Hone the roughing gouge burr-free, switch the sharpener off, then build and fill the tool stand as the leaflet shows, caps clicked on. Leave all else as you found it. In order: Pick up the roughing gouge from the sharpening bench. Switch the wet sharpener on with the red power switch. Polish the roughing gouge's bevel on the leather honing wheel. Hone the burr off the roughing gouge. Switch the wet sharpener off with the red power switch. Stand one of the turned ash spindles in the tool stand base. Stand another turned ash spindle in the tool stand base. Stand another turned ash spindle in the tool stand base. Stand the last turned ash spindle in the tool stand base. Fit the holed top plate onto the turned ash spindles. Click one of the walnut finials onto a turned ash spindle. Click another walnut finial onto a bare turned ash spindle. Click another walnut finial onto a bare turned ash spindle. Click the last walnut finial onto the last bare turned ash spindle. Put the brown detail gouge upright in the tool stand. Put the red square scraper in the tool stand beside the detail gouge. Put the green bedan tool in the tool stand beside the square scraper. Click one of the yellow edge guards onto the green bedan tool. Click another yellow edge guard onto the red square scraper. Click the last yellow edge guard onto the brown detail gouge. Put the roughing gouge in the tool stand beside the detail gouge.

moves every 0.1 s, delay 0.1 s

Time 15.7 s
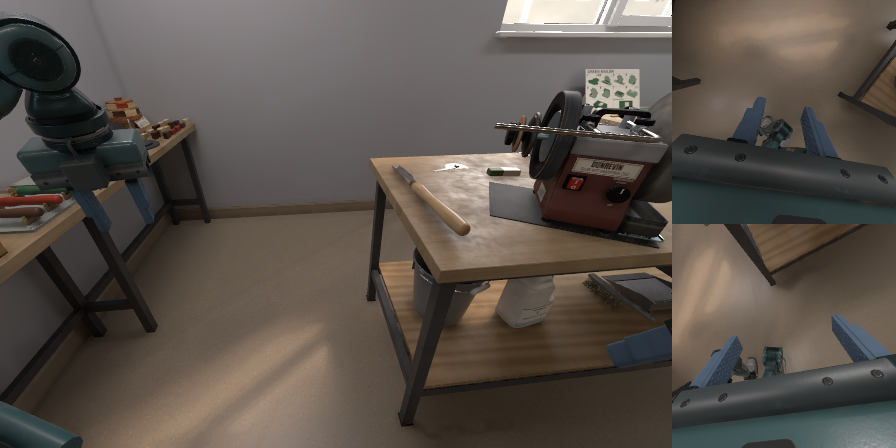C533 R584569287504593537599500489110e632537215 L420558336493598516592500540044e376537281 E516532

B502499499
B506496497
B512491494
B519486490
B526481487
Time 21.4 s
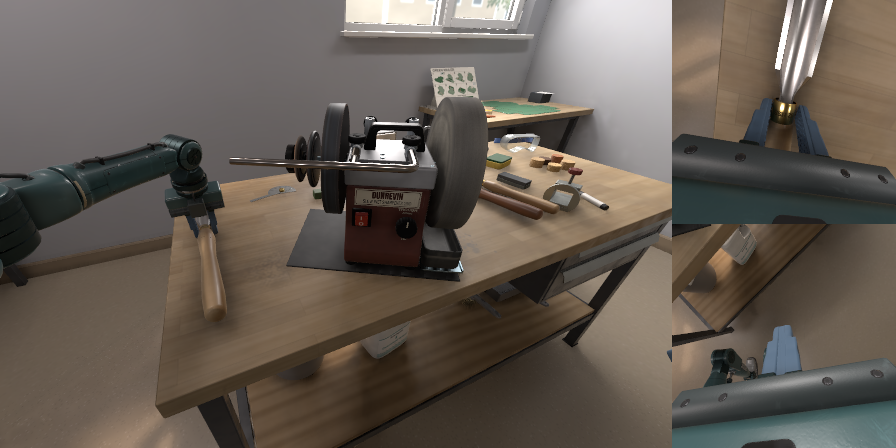C533 R584569287504593537599500489000e632537215 L416600391492598516590500544026e401543311 E516532

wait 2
L500498500
L500490500
L500480500
L501474500e500487498
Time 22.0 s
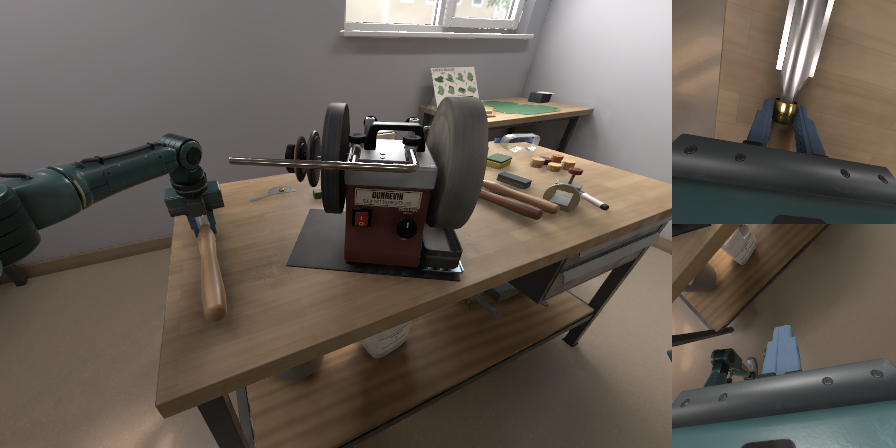C533 R584569287504593537599500489000e632537215 L416598391492599515590500544026e401542310 E516532

L501475500
L500484500
hold
L500498500
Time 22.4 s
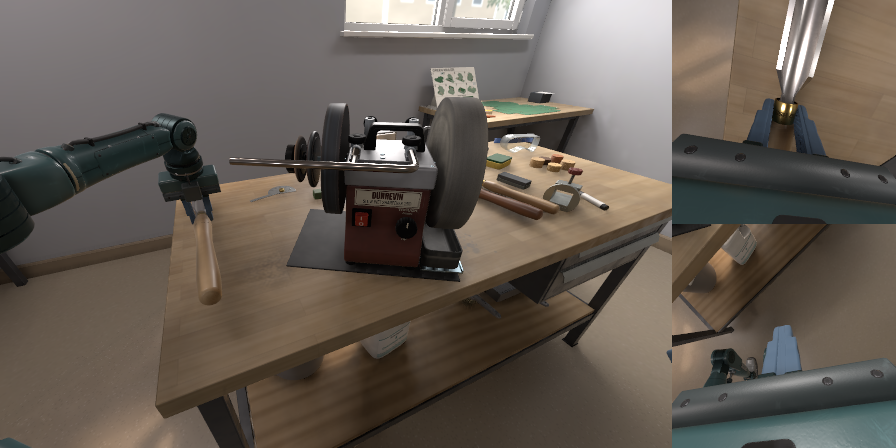C533 R584569287504593537599500489000e632537215 L416591391492599515590500544026e401538310 E516532

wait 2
R500498500 L501495500
R500493500e500493500 L501491500e500492500
R500488500e500487499 L500486499e499486499
R500484499e500484500 L500482499e499484499
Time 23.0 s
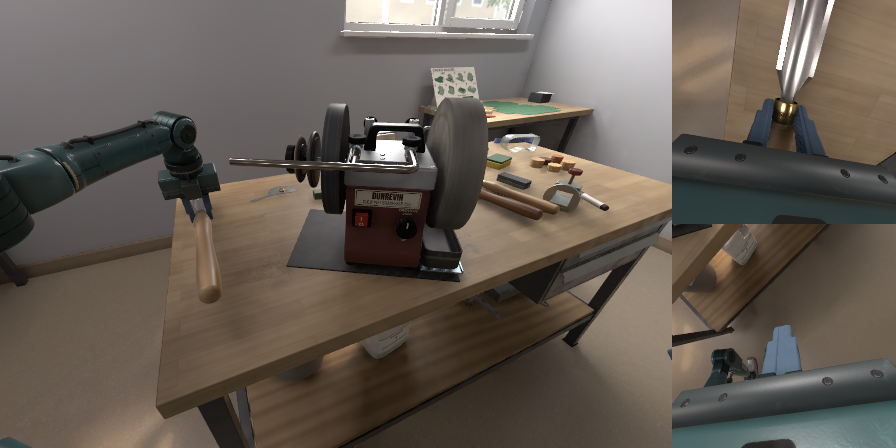C533 R584568287504593537599500489000e632536215 L416590391492598516590500544026e401537310 E516532

R500480499e500482500 L500478499e500481500
R500478500e500481501 L500476500e500480500
R501478500e500481501 L500476500e500480500
R501478499e500478500 L501476500e500478500
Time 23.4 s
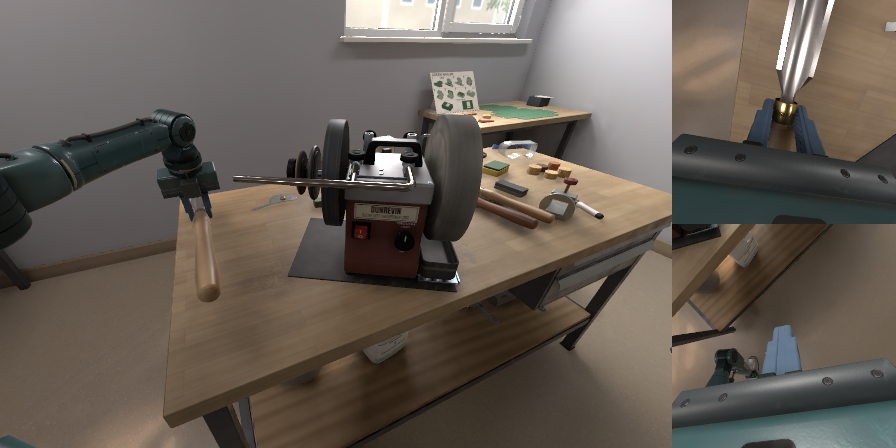C533 R584567287504593537599500489000e632535215 L416589391492598516590500544026e401537310 E516532

R500479499e500478499 L501477499e500478500
R500480500e500479500 L500478499e500479500
R500480500e500480501 L499478500e500479500
R500479500e500479500 L500477500e500478500
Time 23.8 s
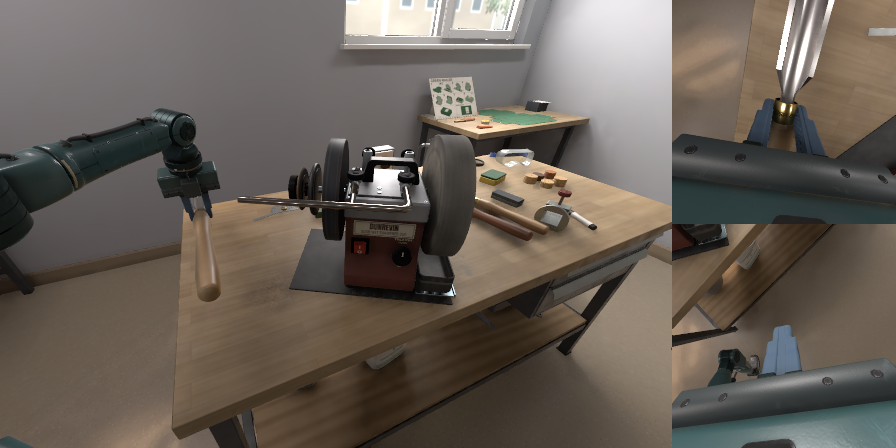C533 R584567287504593537599500489000e632535215 L416589391492598515590500544026e401537310 E516532

R500479499e500479500 L501477499e500479500
R500480499e500480500 L501478499e500479500
R500480499e500480500 L500479500e500479500
R501479500e500479500 L500478500e500479500
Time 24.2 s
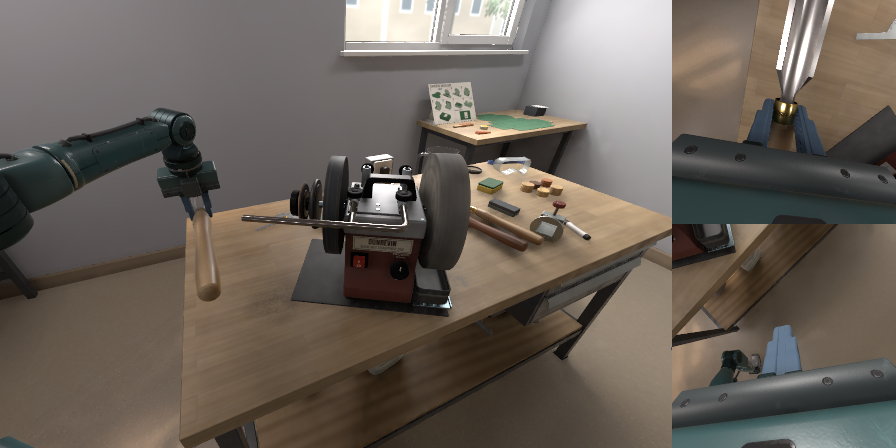C533 R584567287504593537599500489000e632535215 L416589391492598515590500544026e401537310 E516532

R501478500e500478500 L500476499e500478500
R500479500e500479500 L500477499e500478499
R500482499e500482500 L500480500e500481500
R500481500e500481500 L501479500e500481500
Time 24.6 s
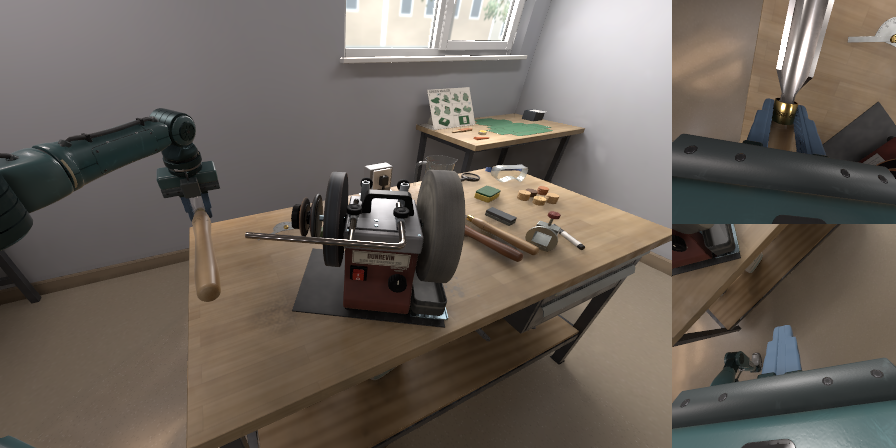C533 R584567287504593537599500489000e632535215 L416588391492598516590500544026e401537310 E516532

R500481500e500480500 L500479499e500480500
R500481499e500481500 L500479499e500480500
R500481499e500482500 L500479500e500481500
R501481500e500481500 L501479500e500481500
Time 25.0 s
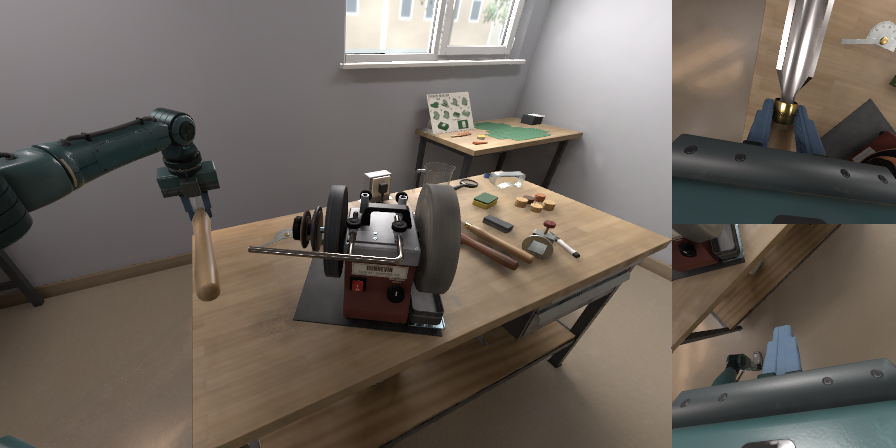C533 R584567287504593537599500489000e632535215 L416589391492598515590500544026e401537310 E516532

R500480500e500479500 L501478499e500479500
R500481499e500480499 L500479499e500479500
R500484499e500482499 L500482500e499481500
R500488500e500484499 L500486500e499483500
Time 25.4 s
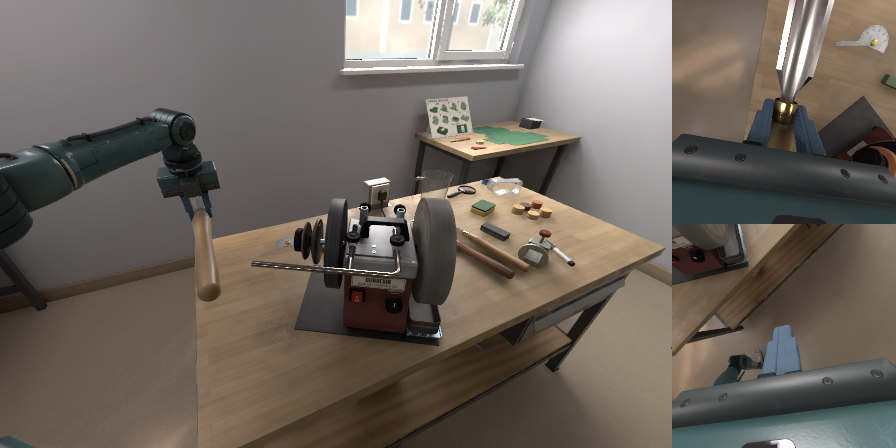C533 R584567287504593537599500489000e632535215 L416589391492598516590500544026e401537310 E516532

R500493500e500490499 L500491500e499490499
Le500498500
hold
hold
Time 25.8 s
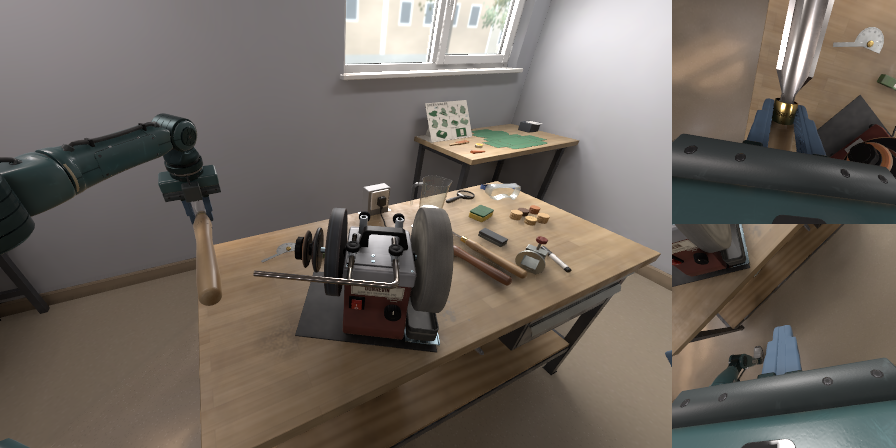C533 R584569287504593537599500489000e632537215 L416591391492598516590500544026e401539310 E516532

hold
L501497499 B495499499
B483496498
B471493497
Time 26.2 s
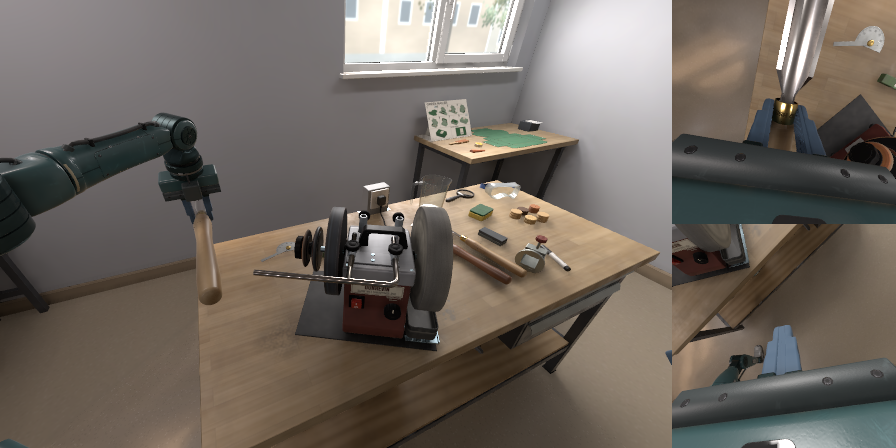C533 R584569287504593537599500489000e632537214 L416591390492599515590500544026e401539309 E516533

B468493497
B477495498
hold
hold
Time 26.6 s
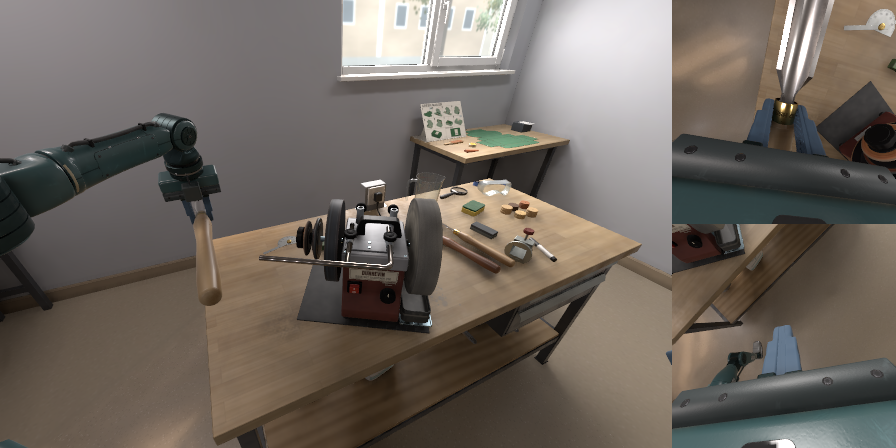C533 R584569287504593538599500489000e632537216 L416590391492598516590500544026e401539311 E516532

R501501503
hold
hold
hold
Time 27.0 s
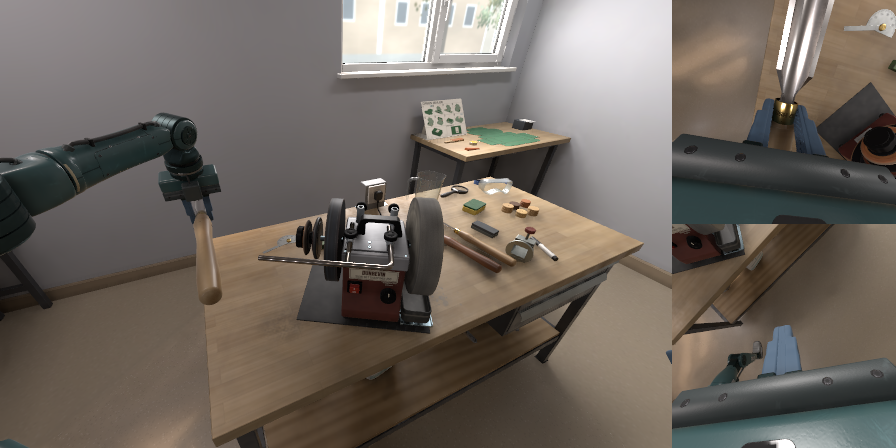C533 R584569287504593537599500489000e632537215 L416590391492598516590500544026e401539311 E516532

hold
R486510512504499500500 L512491483500505498500
R471520524508498500500 L523483466499509496500
R465524527509497500500 L527480461499510495500
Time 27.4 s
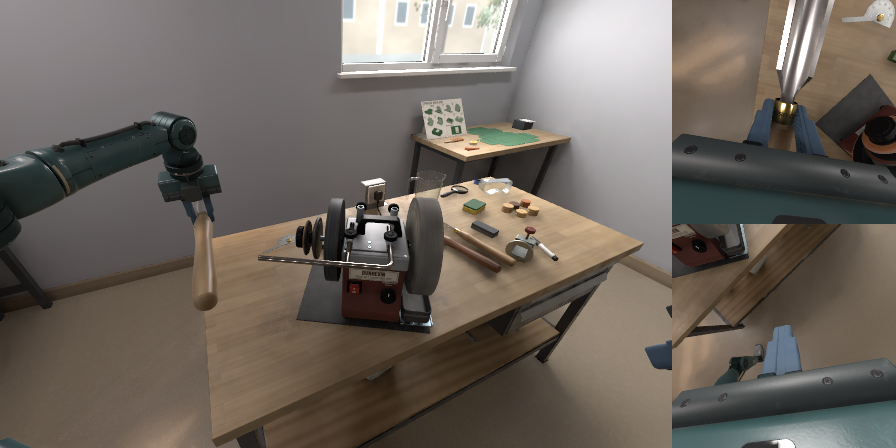C533 R577573293504590543600500491000e632537222 L421587384496599516593498537026e396538306 E516532

R466524527509497500500 L528483463498511495500
R466525528509498500500 L531485465498511495500
R465524529509498500500e489506545 L533486467498510495500
R465523528509497500500e485509544 L536488470498510496500
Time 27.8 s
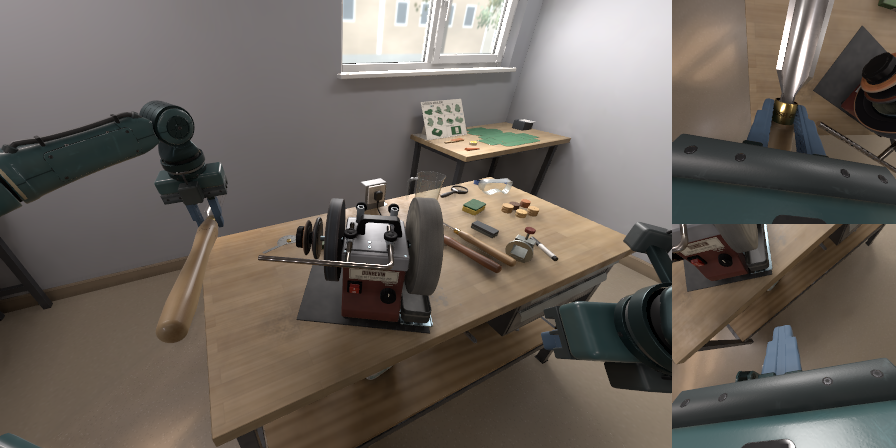C533 R562584305502584554600501494000e628539241 L435581369505599514597491522026e390538301 E516532

R465524528509497500500e482512543 L540491472499509496500
R466524528509497501500 L543493476499509496500e505494504
R466523528509497501500 L545494478499509496500
R466523527510498500500 L546495478499509496500
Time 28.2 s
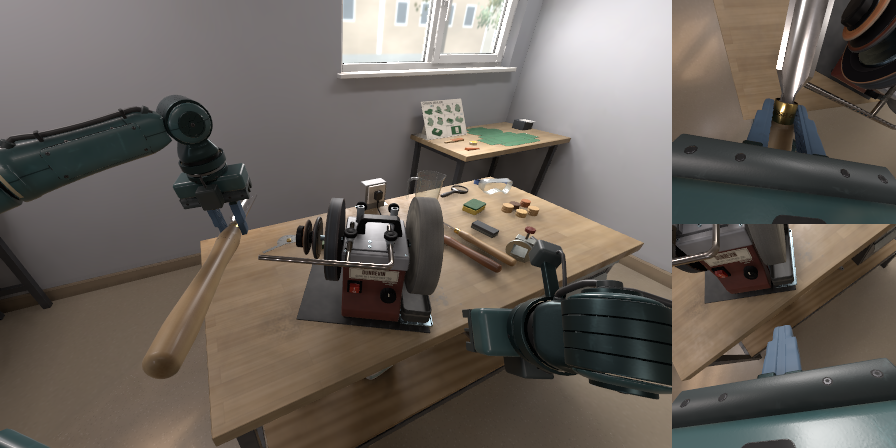C533 R547595317499576565600502499000e619545259 L453578358513598512599486509026e392536302 E516532

R465524527510498500500 L545496478499509496500
R465523528509497500500 L545495478499509496500
R466523528509497500500e470521526 L541495480499509496500
R467523527509497500500 L525497487
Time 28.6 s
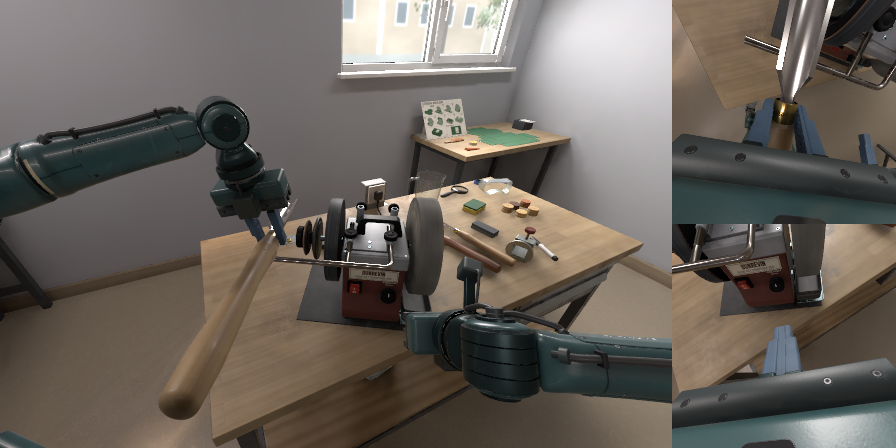C533 R532605330497566575600502503000e606556272 L473577349520598509598481495026e399536308 E516532

R466523528509497500500
R468522530510498500500 L500498500500500499500
R471521532510497500500e469519514
R476520536509497500500e471515512
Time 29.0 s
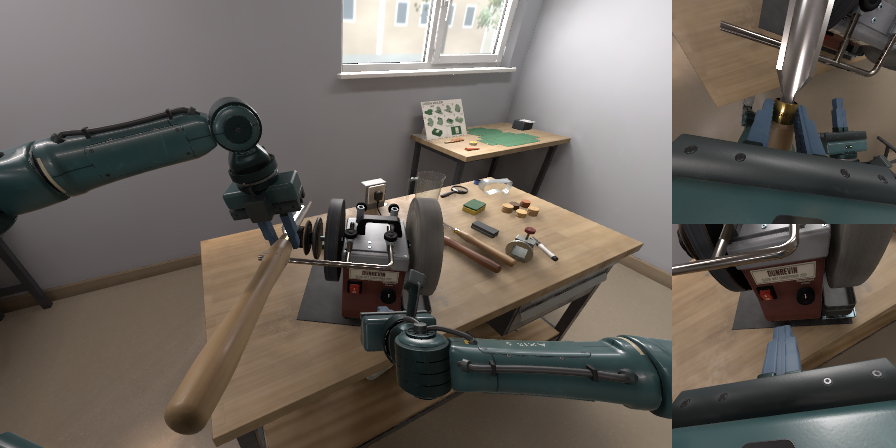C533 R518615343494555583600501507000e592566280 L475577348521597508598479494026e399536309 E516532

R480518539509497500500e472516509
R483518541509497500500e472516507
R485516540509497500500e473515505
R492510524
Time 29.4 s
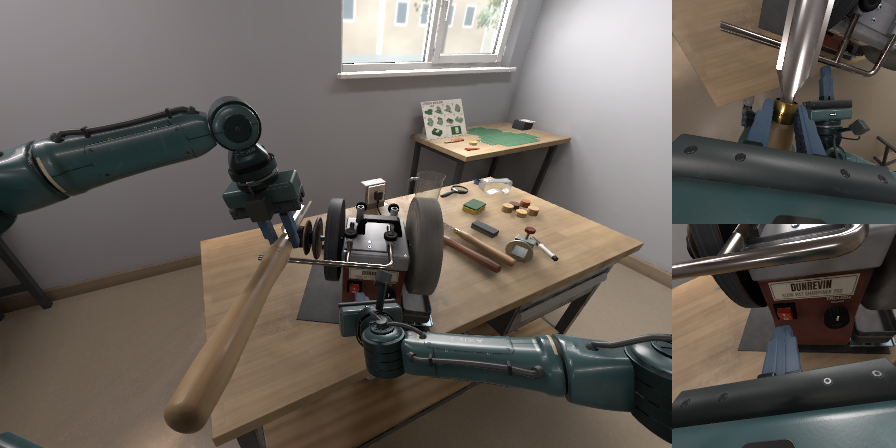C533 R510623361490544589599500511000e580572283 L475577348521597508598479494026e399536309 E516532

R498503508
R501500501501500500500
hold
R500500500
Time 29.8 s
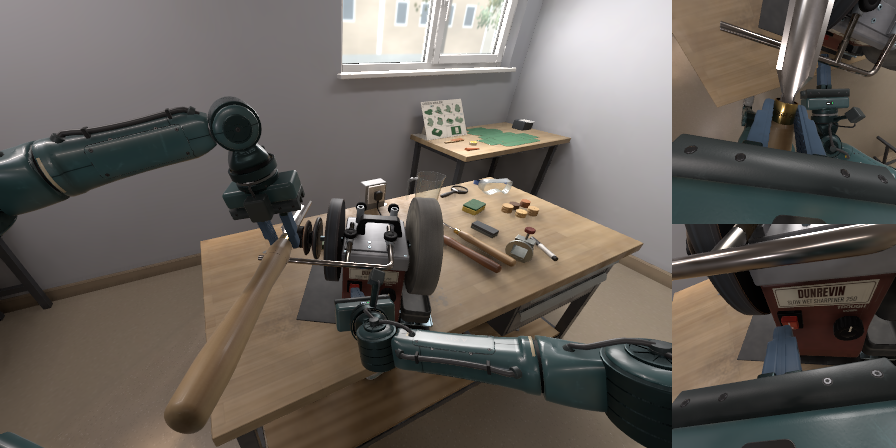C533 R509624363490542590599500512000e578573283 L475577348521597508598479494026e399536309 E516532

hold
hold
R500499500
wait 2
R499515504500502500500
R499529508500503500500
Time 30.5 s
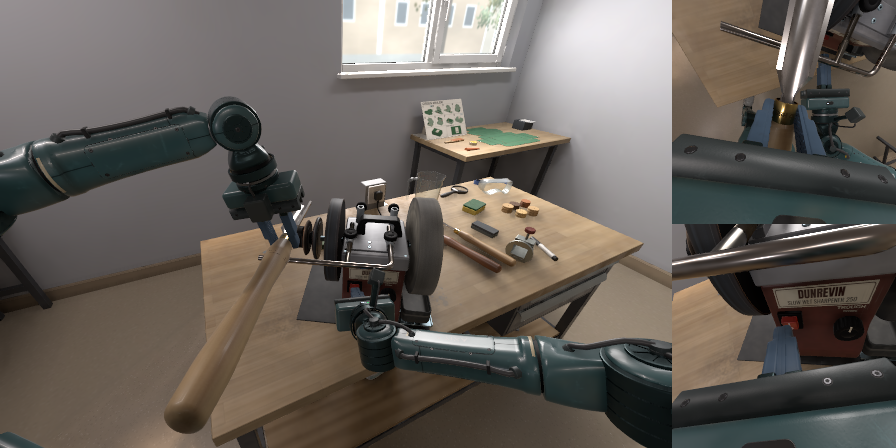C533 R509624363490542590599500511000e576575283 L475577348521597508598479494026e399536309 E516532

R500523513500502500500e484511499
R502510515e488502502
R502503510e494499502
hold
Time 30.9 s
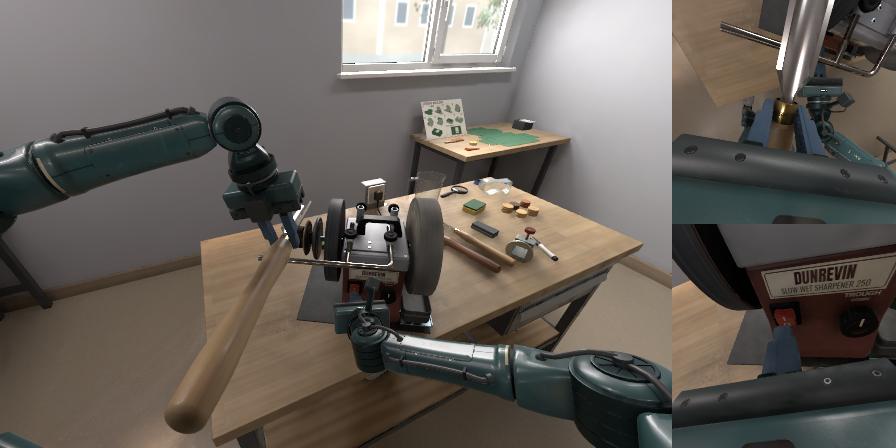C533 R509633369493542590600500508000e571578283 L475577348521597508598479494026e399536309 E516532

hold
hold
R500499500
R500499502
R501499504
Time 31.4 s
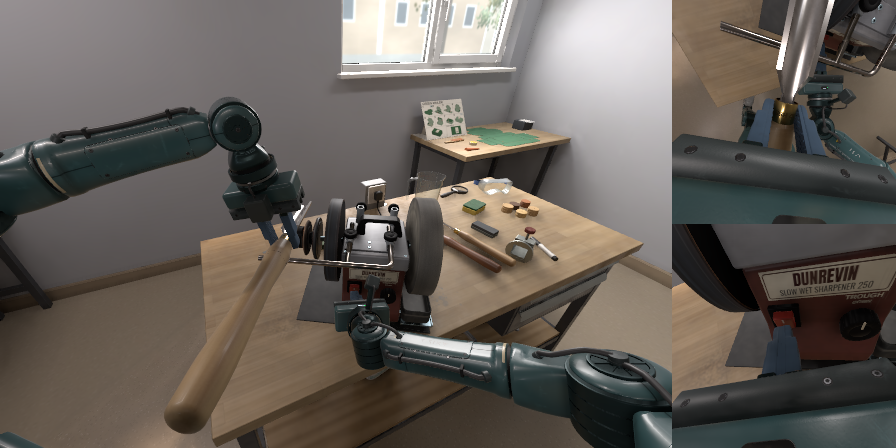C533 R509633370493542590600500508000e571578283 L475577348521597508598479494026e399536309 E516532

R501500506
R500500506
R500500506
R501501507
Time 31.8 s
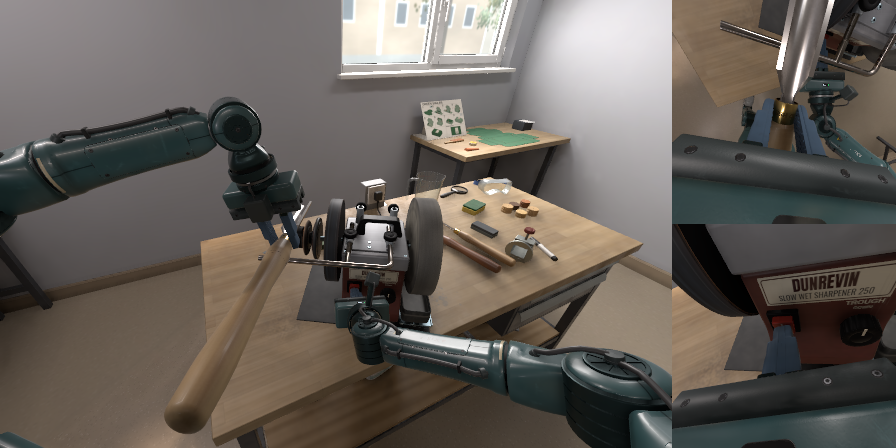C533 R509632372493542590600500508000e570578284 L475577348521597508598479494026e399536309 E516532

R501502507
R500501501
hold
hold
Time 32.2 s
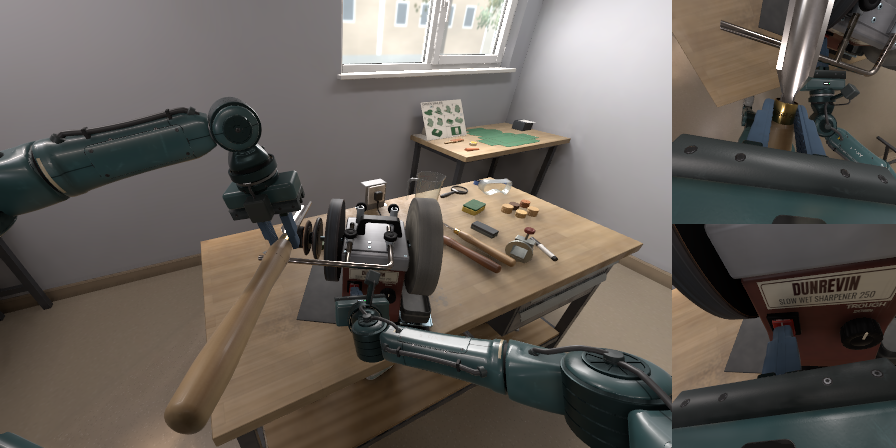C533 R509632372493542590600500508000e570578283 L475577348521597508598479494026e399536309 E516532

hold
hold
hold
R498502491
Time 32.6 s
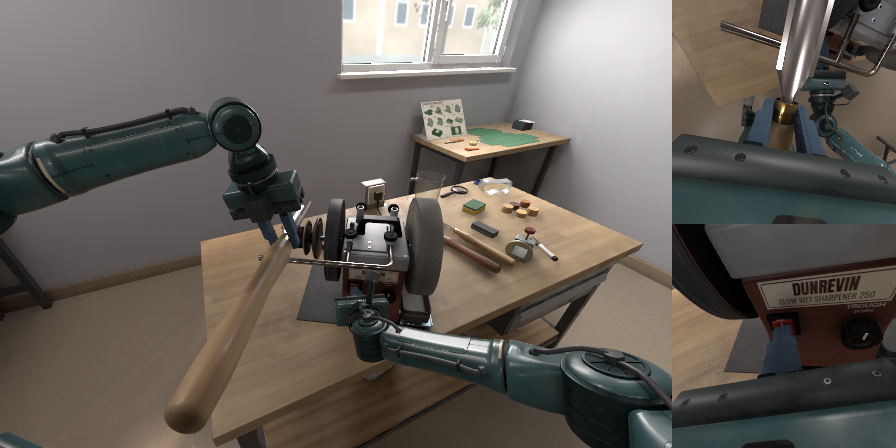C533 R509632372493542590600500508000e570578284 L475577348521597508598479494026e399536309 E516532

R497502483
R498501487
hold
hold
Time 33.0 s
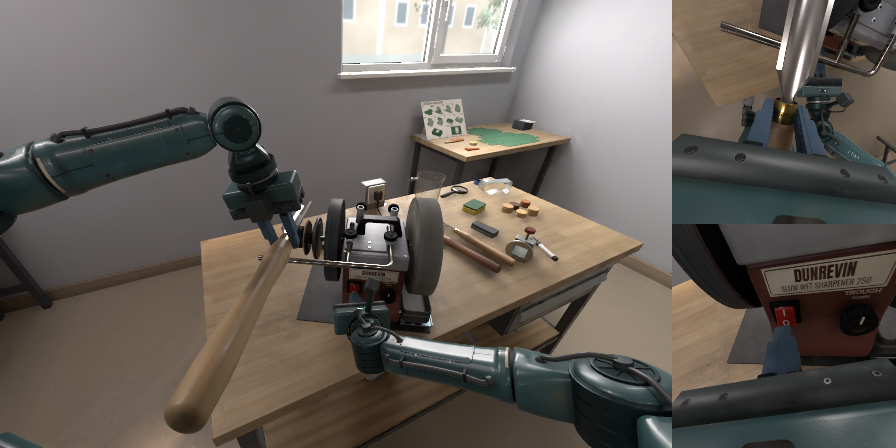C533 R509633367493542590600500508000e572579282 L475577348521597508598479494026e399536309 E516532

hold
hold
hold
R500500499
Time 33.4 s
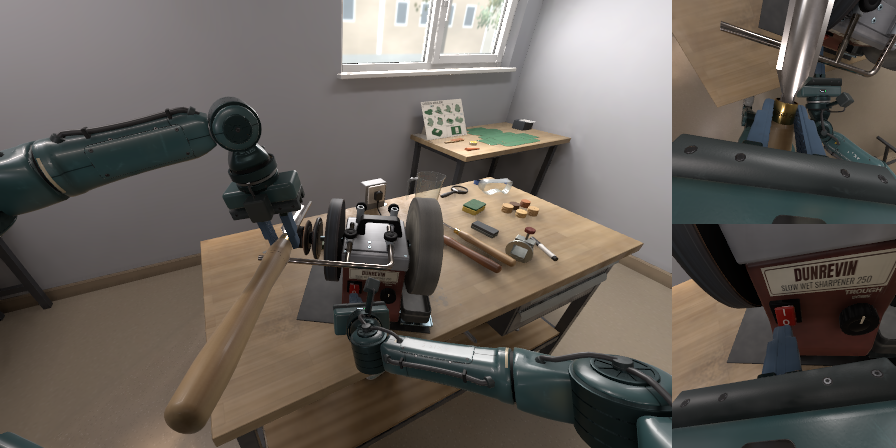C533 R509633367493542590600500508000e572579282 L475577348521597508598479494026e399536309 E516532

hold
hold
hold
hold
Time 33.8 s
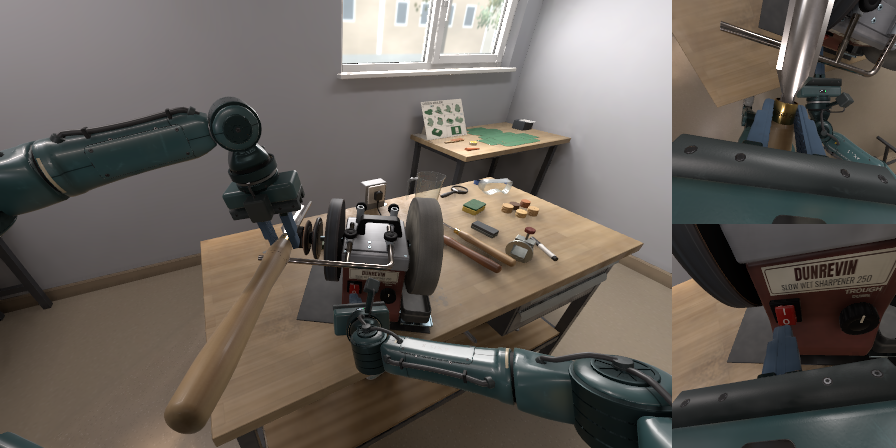C533 R509633367492542590600500508000e572579282 L475577348521597508598479494026e399536309 E516532

R499491480498499505500e517495497
R498481461495498511540e532492494
R499476459494497513540e536491491
R500475465494496513540e533491490
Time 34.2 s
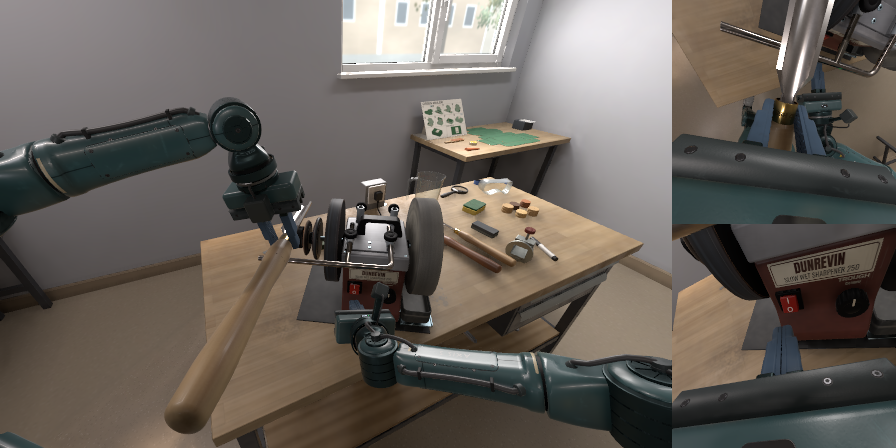C533 R508626354484546587599513511009e583576280 L475577348521597508598479494026e399536309 E516532

R501474472493496514540e531489490
R502472477493496515533e530487489
R503471480493496515500
R504470481493496515500
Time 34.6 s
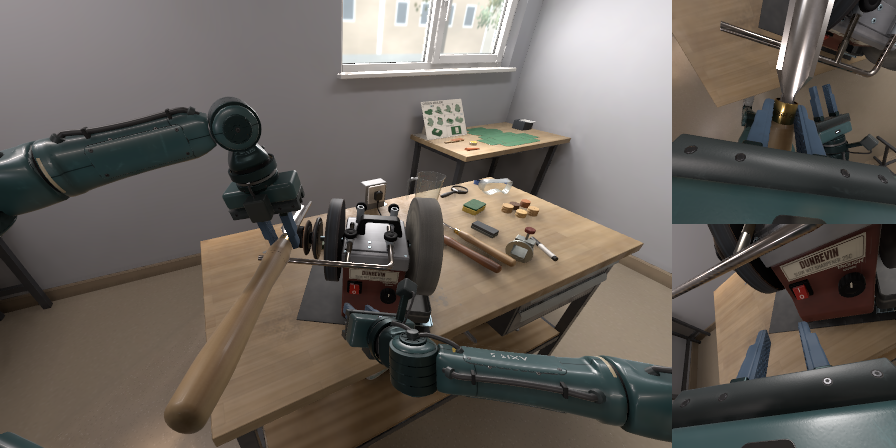C533 R509614343469550581592536514045e596571275 L475577348521597508598479494026e399536309 E516532

R504470482493496516500
R504471482492496516500e525484486
R502472482492496515500e523483487
R500473482493496515500e518487487
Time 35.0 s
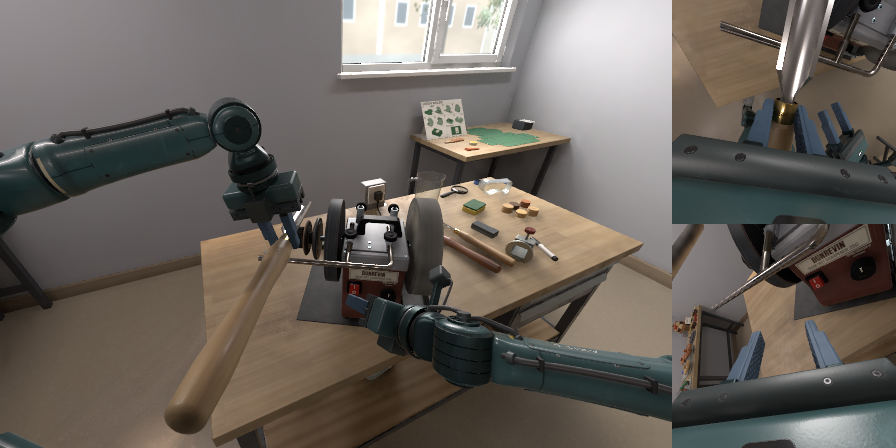C533 R511601335452550572580558513051e607565269 L475577348521597508598479494026e399536309 E516532

R497474483493496515500
R494476484493496515500
R491478486493496515500
R488481486493495515500
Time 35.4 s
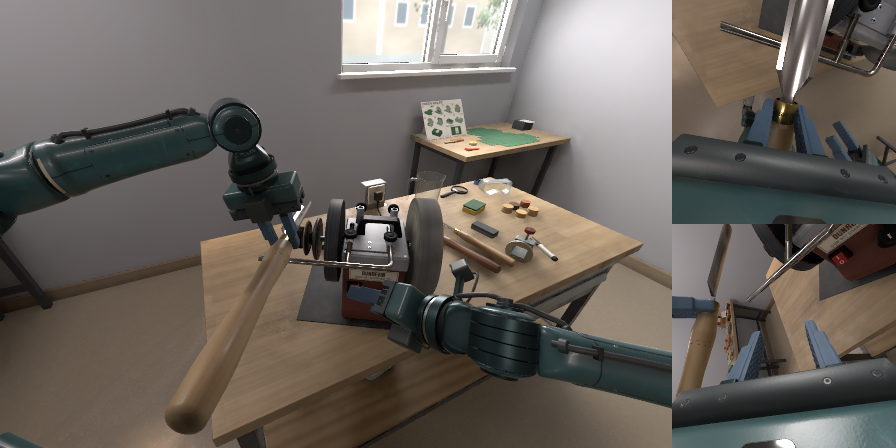C533 R508591328437544564564577510051e612562264 L475577348521597508598479494026e399536309 E516532

R485483487493495515500
R482484487493496515500
R479485487493496515500
R478486488492496516500
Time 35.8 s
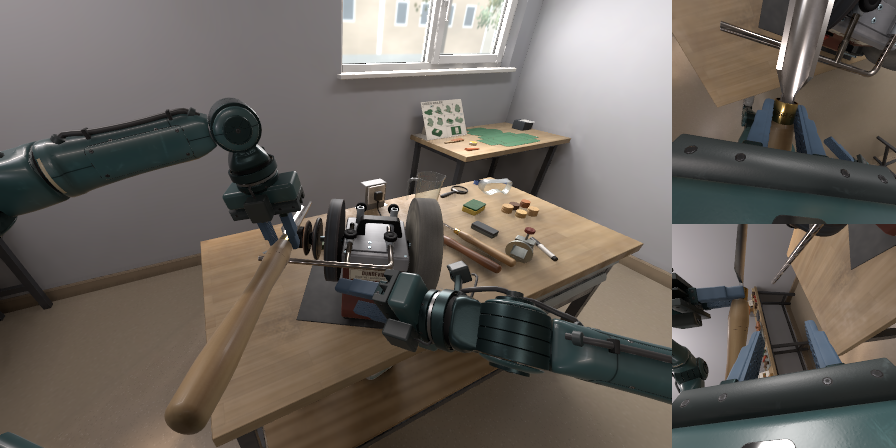C533 R500583322424535555544590504051e612564264 L475577348521597508598479494026e399536309 E516532

R479485489493496516500
R480485488493496515500
R480485487493496515500
R480485488493496515500
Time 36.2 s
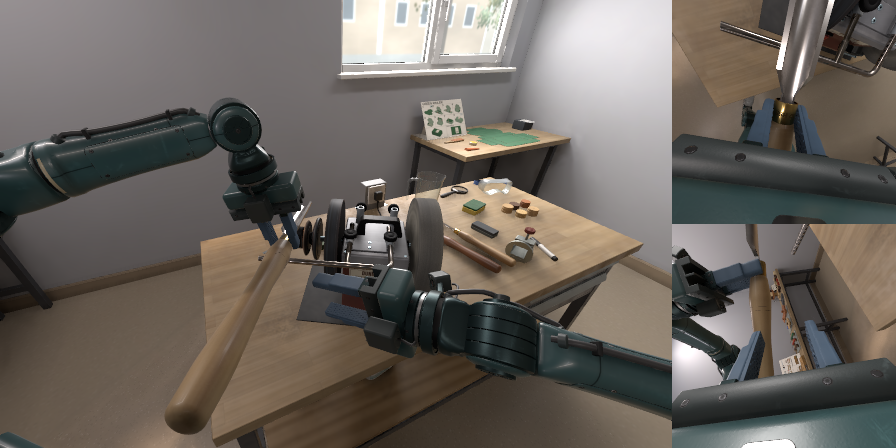C533 R491577317414521547521598495051e608571265 L475577348521597508598479494026e399536309 E516532

R479486490493496515500e488516504
R478488493493496515500
R477491496495497511500
R476494500497498506500
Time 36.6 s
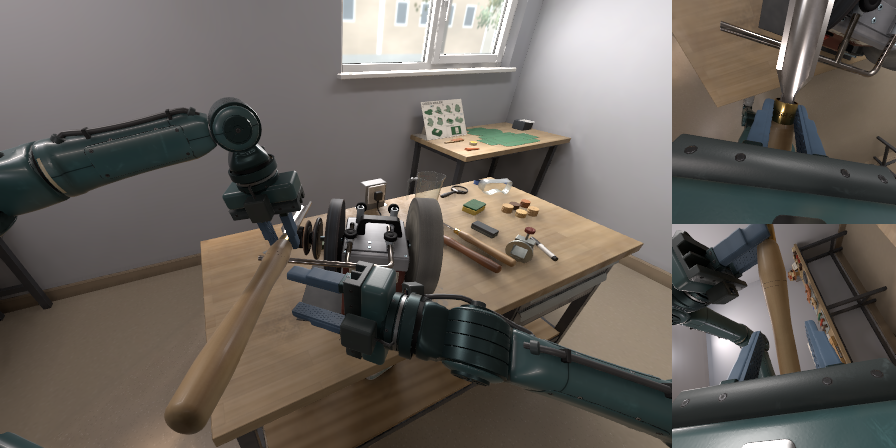C533 R481571314409507541501599485051e601579267 L475577348521597508598479494026e399536309 E516532

R474497505499499503500
R472499509
R471501511
R473501511
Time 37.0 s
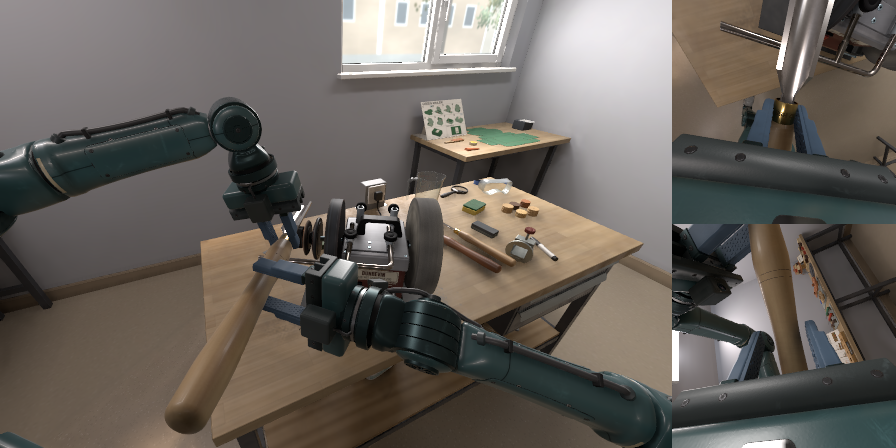C533 R469570317408505539499599484051e589583273 L475577348521597508598479494026e399536309 E516532

R484501507
hold
hold
R501500499500500500460
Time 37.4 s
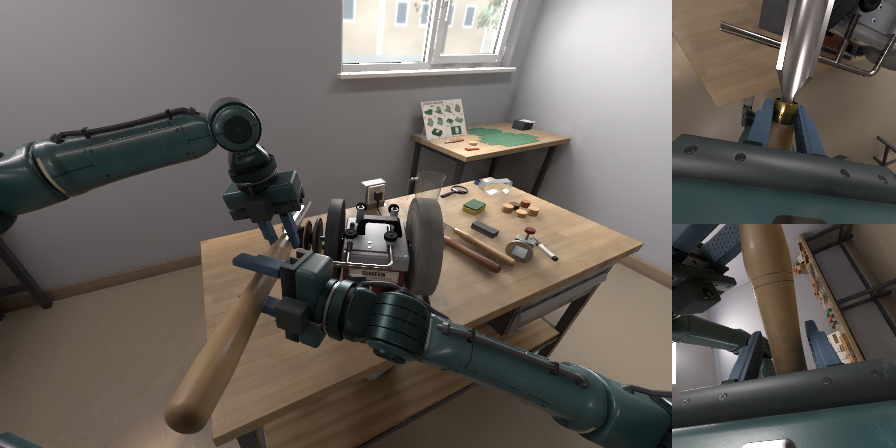C533 R465571319408505540499599484051e585584275 L475577348521597508598479494026e399536309 E516532

R500500500500500500460
R500500500500500500460
R500499500500500500461
hold
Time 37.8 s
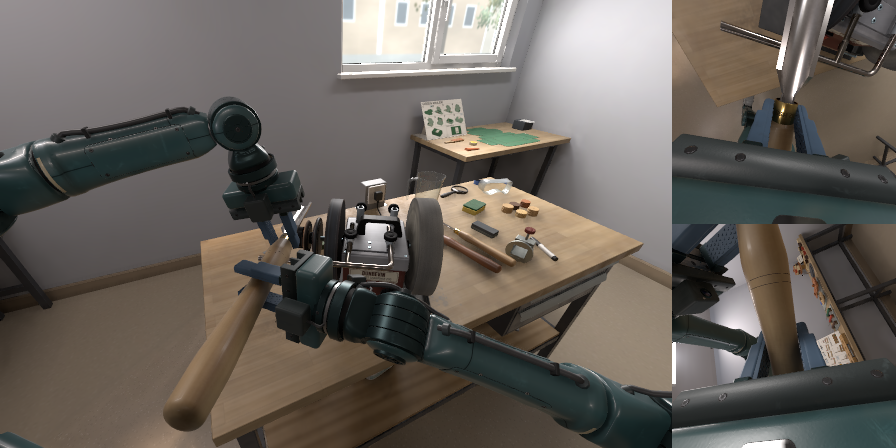C533 R465571319408505540499599484031e585584275 L475577348521597508598479494026e399536309 E516532

hold
hold
hold
hold
